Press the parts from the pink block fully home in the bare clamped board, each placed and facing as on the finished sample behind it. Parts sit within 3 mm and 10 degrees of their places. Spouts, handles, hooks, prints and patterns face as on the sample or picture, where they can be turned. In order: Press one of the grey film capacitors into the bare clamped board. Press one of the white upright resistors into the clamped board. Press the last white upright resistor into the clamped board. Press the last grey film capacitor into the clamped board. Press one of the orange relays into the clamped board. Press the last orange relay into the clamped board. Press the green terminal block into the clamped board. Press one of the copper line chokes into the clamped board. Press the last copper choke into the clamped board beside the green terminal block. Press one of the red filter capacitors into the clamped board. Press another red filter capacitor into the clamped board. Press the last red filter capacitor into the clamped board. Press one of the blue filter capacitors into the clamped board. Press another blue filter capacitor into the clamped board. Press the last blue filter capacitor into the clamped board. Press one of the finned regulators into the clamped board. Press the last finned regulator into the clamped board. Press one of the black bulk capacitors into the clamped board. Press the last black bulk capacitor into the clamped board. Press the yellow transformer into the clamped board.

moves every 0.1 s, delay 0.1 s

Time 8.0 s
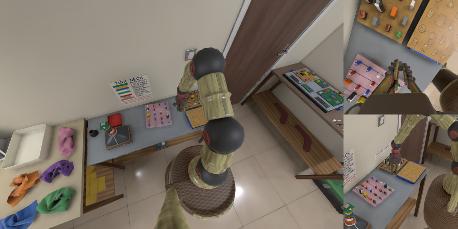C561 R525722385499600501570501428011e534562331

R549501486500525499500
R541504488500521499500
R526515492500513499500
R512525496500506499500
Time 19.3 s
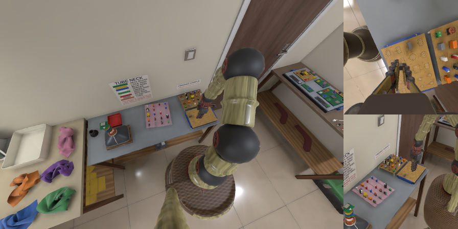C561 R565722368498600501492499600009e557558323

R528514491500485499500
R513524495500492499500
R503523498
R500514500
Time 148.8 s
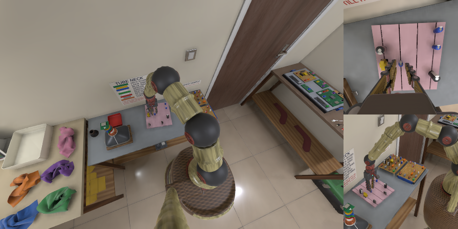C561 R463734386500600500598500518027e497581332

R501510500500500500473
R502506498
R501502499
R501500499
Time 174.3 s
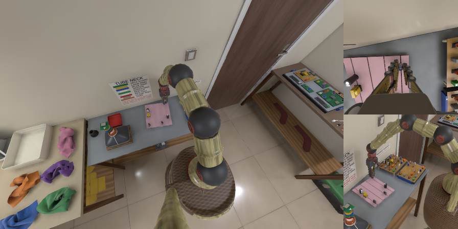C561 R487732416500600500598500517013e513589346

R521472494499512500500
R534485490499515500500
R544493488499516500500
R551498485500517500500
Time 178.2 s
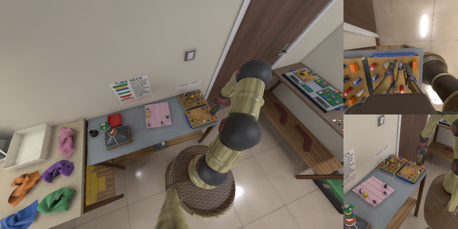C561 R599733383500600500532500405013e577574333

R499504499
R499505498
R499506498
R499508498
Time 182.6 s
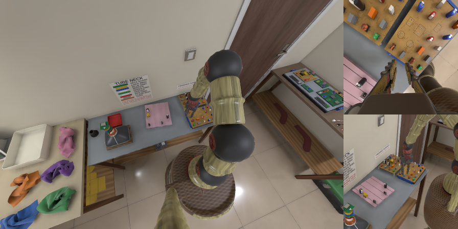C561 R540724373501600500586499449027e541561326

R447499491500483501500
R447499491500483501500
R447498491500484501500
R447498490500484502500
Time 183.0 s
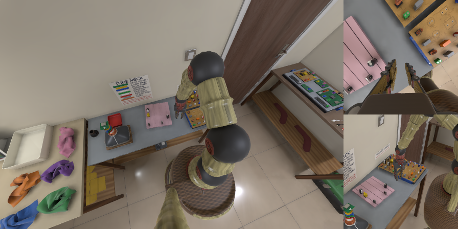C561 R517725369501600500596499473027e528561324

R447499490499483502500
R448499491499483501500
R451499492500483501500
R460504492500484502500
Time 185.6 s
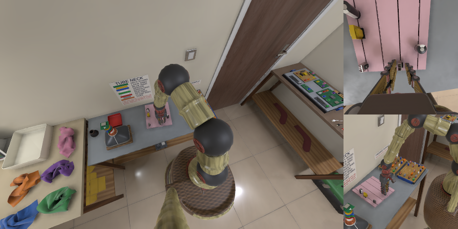C561 R482737363500600500598500518027e505573325

R501503499
hold
R501499500
hold
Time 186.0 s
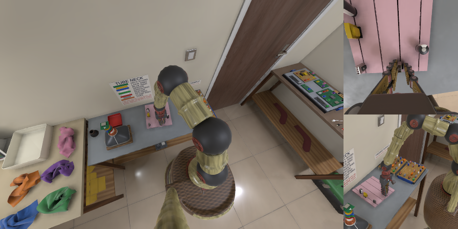C561 R482740363500600499598500518017e504575326

hold
hold
R501493499
R501486499
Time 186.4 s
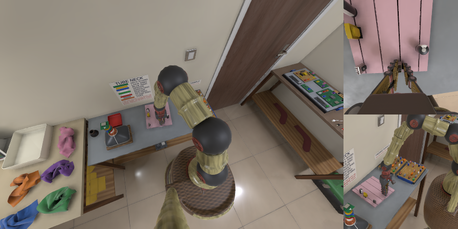C561 R482740363500600499598500518015e504575326

R501473499
R503463499500502500500
R508463502500507500500
R517472505499513500500
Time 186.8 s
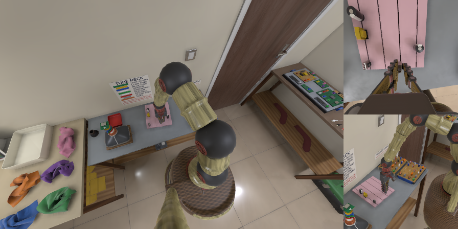C561 R482730363500600500599500516015e507567321

R529485511499517500500
R538494516500518500500
R544498517500519500500
R547498517500519499500
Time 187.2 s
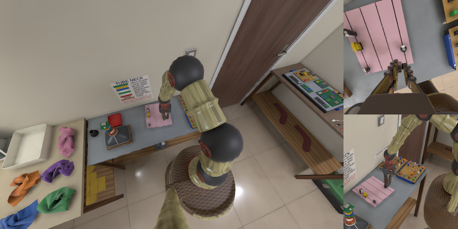C561 R493723368499600499600501494015e516562321

R547498517500518499500
R547499517501518499500
R547499518501519499500
R547499518500519499500
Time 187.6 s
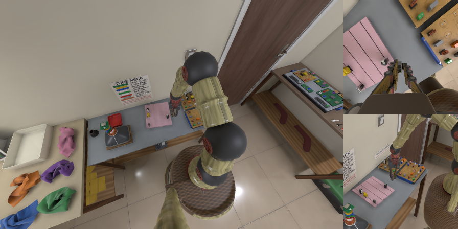C561 R512722375499600499594501467015e527562325

R547499518500518499500
R547499518501518499500
R547498518501519499500
R547498517500519499500
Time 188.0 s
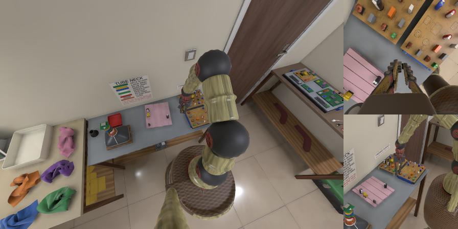C561 R532723383499600500581500442015e538563329

R547499517500518499500
R547499518500518499500
R546499518500519499500
R544499517501519499500
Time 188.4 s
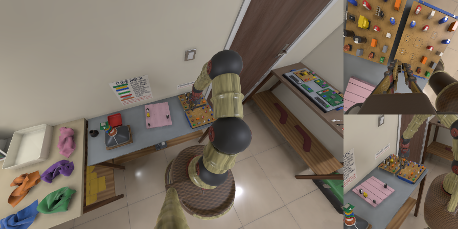C561 R552723391499600499562500422015e549566333

R538501514501518499500
R530504511501517499500
R517514506500513499500
R506523502500508499500
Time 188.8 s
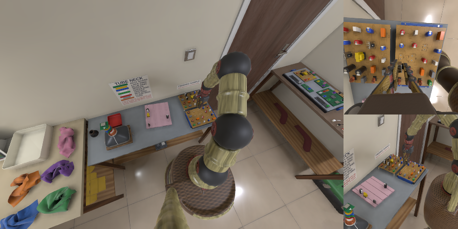C561 R568724397499600500538500408015e558570336

R501522499
R499513499
R499504499
hold
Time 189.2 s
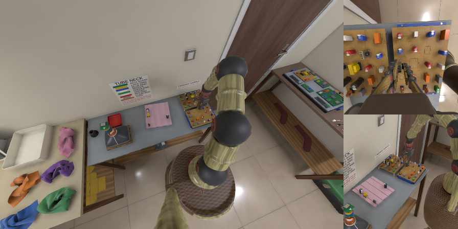C561 R570733398500600499532499405015e559576340

hold
hold
hold
R499498499
R498498499
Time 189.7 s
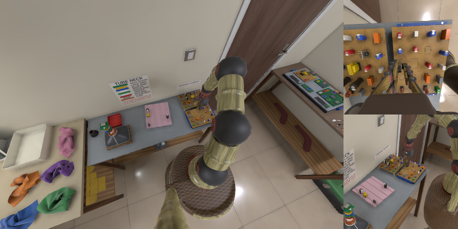C561 R570733398500600500532500405015e559576340

hold
hold
hold
R500500499
R500503499
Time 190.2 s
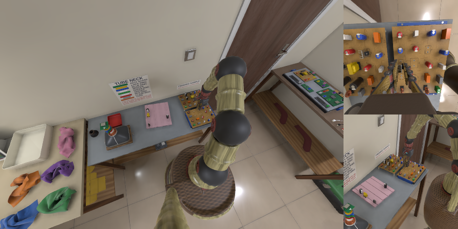C561 R570733398500600500532500405015e559576340

R499504499
R499504499
R499505498
R499506498
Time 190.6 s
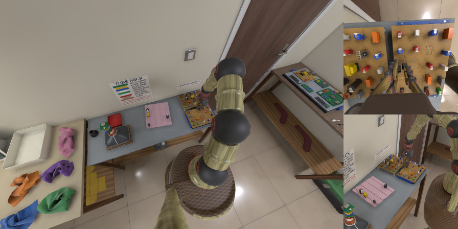C561 R570736398500600500532500405015e559578341

R499508497
R499510497
R499511496
R499511496
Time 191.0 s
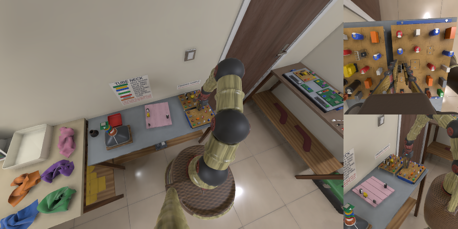C561 R570737399500600500532500405015e559579343

R499512496
hold
hold
R499507497
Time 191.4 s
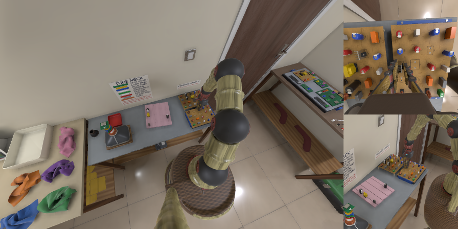C561 R570737399500600500532500405015e560580344

R499502498
R499499498
R499497499
hold
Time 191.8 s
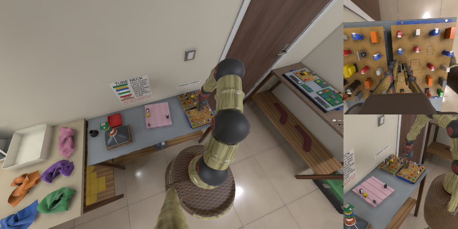C561 R570737398500600499532499405015e559579342

hold
R499497499500500500510
R499498499
hold
hold
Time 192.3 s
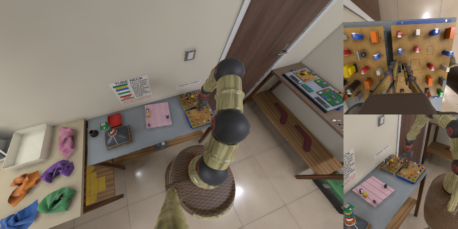C561 R570737398500600499532499405015e559579342

hold
hold
hold
hold
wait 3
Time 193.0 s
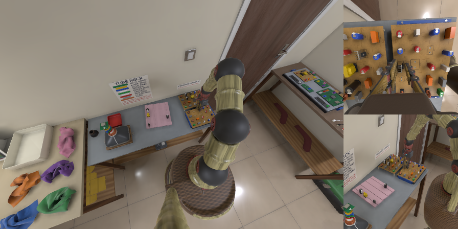C561 R570737398500600499532499405025e559579342

hold
R500492498
R499485498
R496474498501497500500
R490468496500494500500
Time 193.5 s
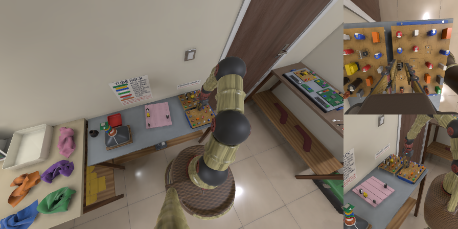C561 R569733397500600499532499405025e559577340

R477474491500489500500
R463487487500485500500
R453496483500484500500
R449498482499484500500
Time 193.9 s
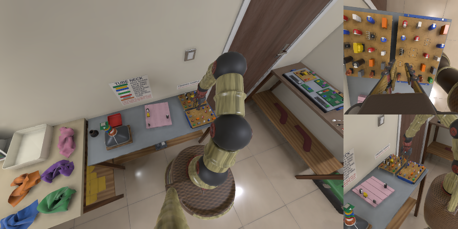C561 R558725394500600500548500413025e553569335

R447499481499483501500
R447499481500483501500
R448498481500483501500
R448498481500483501500
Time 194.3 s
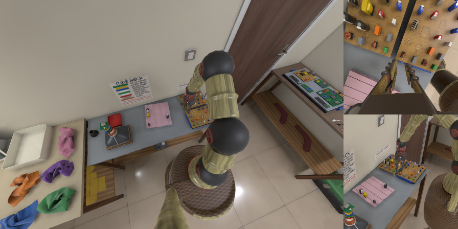C561 R536725386501600500569500427025e541566332

R448499481500484501500
R448499481500484501500
R448499481499483501500
R448499481499483501500
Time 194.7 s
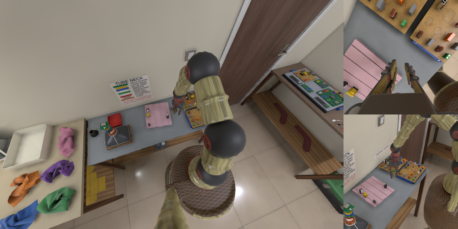C561 R513724379501600500584499446025e528564328

R448499482500483501500
R448499482500483501500
R449499481500484501500
R449498481500484501500
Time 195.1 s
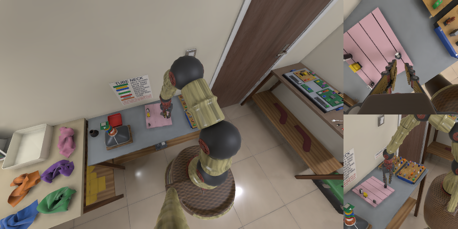C561 R491725371501600500595499469025e515564324

R448498482499483501500
R448498482499483501500
R449499482500483502500
R451500483500484502500
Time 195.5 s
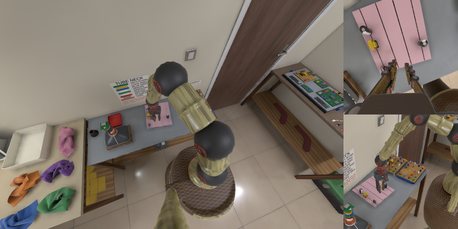C561 R469725363501600500600499494025e503566319

R460504486500484501500
R470509489499486501500
R484511494499491501500
R495511498500496501500
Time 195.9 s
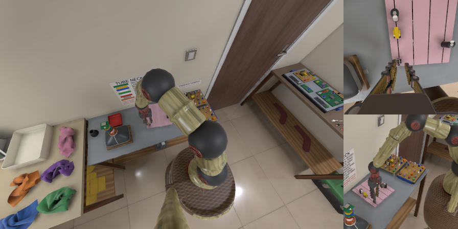C561 R453727358501600500599499516025e493570316

R501506499
hold
hold
hold
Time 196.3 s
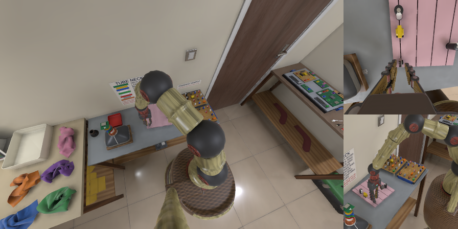C561 R452730358500600500598500518025e491572316

hold
hold
R502499500
R502498501
hold
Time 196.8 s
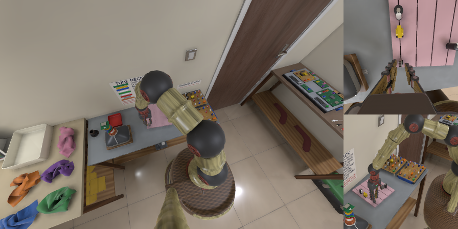C561 R452730358500600500598500517025e491572316

hold
hold
R501503499
R501508499
R501513498
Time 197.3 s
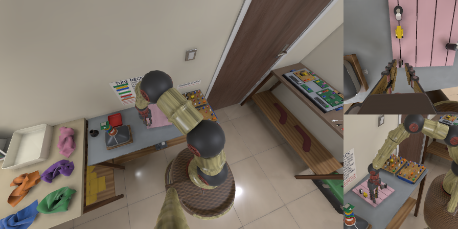C561 R452731359500600500598500517025e491573317

R501515499
R502514499
R501510499500500501475
R501506499
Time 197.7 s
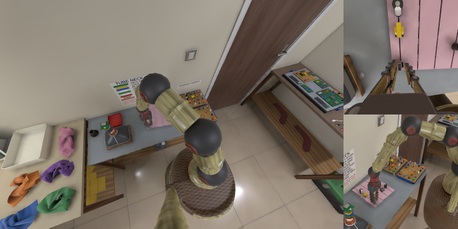C561 R453737358500600500598500517025e489577319

R501502500
R501499500
hold
hold
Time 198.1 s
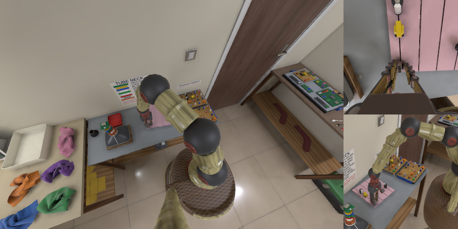C561 R453740358500600499598500517022e488579320

hold
hold
hold
R501493499
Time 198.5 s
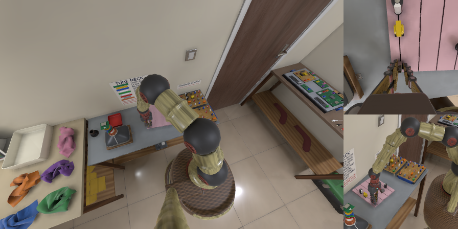C561 R453740358500600499598500517015e488579320

R501485499
R501470500
R504460500500502499500
R514463501500506499500
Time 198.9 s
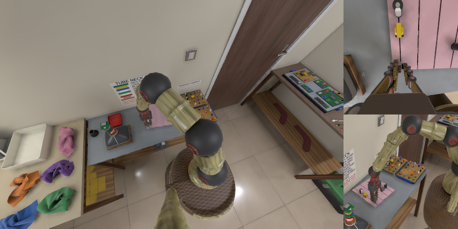C561 R453734358499600500598501517015e491574317

R526474503500510500500
R540487506499514500500
R550495508499516500500
R556499508500516499500
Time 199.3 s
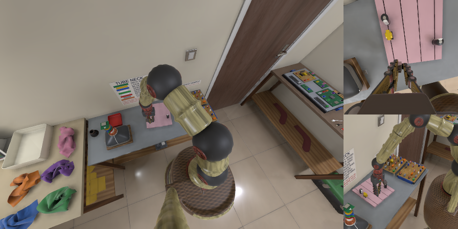C561 R462722360499600500600501504015e499565316

R557499508501515499500
R557498508500515499500
R556498508500516499500
R556499509500516499500
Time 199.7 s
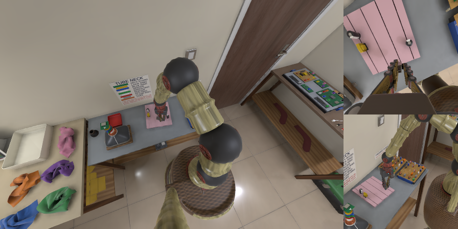C561 R486722364499600499598501481015e512562318

R557499509500515499500
R557499509500515499500
R557499508501516499500
R557499508501516499500
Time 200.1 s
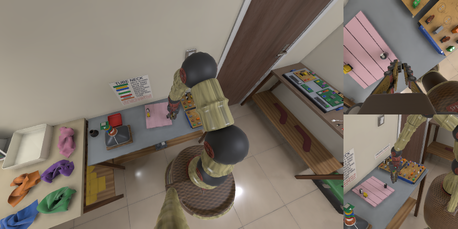C561 R510723367499600499591501458015e525560322

R556498509500516499500
R556498509500515499500
R557499509500515498500
R557499509500516498500
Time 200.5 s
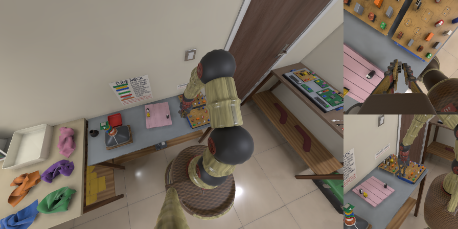C561 R533722371498600499579501438015e539560324

R557498509500516499500
R557498509500516499500
R557499509500515499500
R556499509500515498500
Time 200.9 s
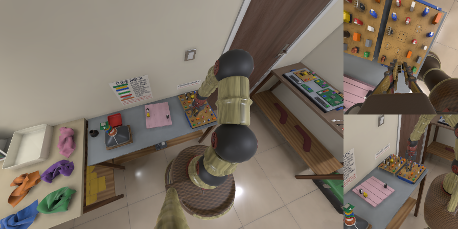C561 R557722375499600499562500421015e552561325

R555499508500516498500
R550500508501516499500
R542503506501514499500
R527513504500510499500
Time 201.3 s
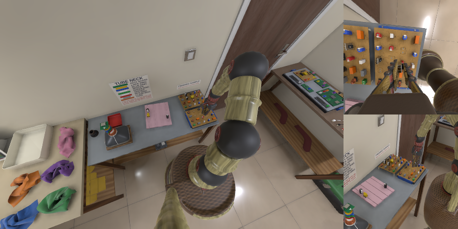C561 R580723378499600500542500409015e565563327

R513523502500506499500
R503522501500503499500
R500514500
R499506499501500499500
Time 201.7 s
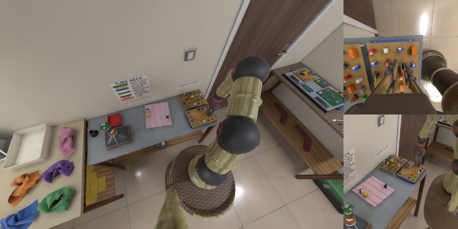C561 R587731379499600499532499405015e570570331

hold
hold
hold
hold
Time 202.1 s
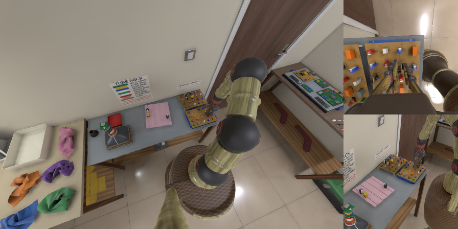C561 R588733379500600500532500405015e570572332

hold
R499498499
R498498499
hold
hold
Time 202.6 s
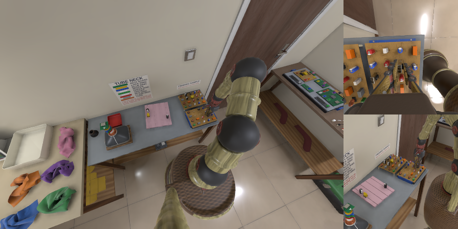C561 R587733379500600500532500405015e570572332

hold
R499500498
R499503498
R499504499
R500504500
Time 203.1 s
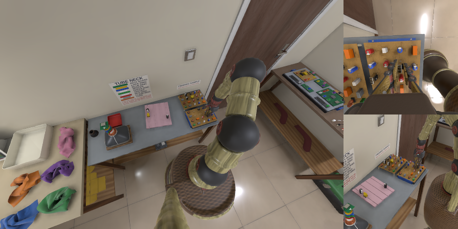C561 R587734379500600500532500405015e570572332

R500504499
R499506498
R499508497
R499511497
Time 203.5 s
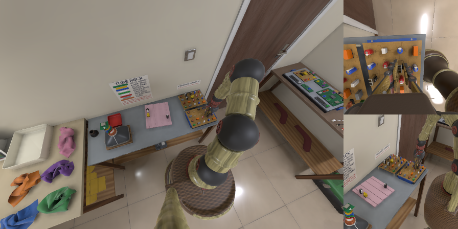C561 R587736380500600500532500405015e571574334

R499513496
R498514496
hold
hold
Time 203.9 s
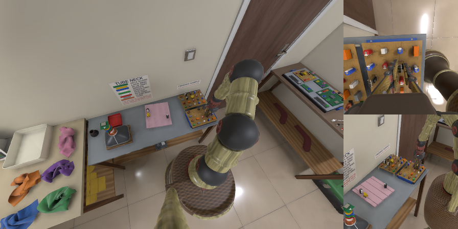C561 R587737381500600500532500405015e571575336

R499507497
R499502498
R499499498
R499497499
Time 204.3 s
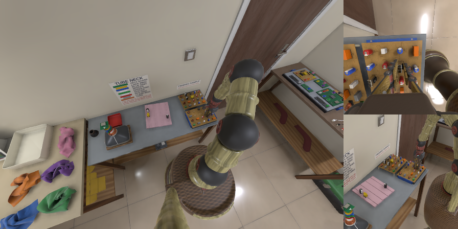C561 R587737380500600500532500405015e571575335

hold
hold
R499498499500500500510
hold
hold
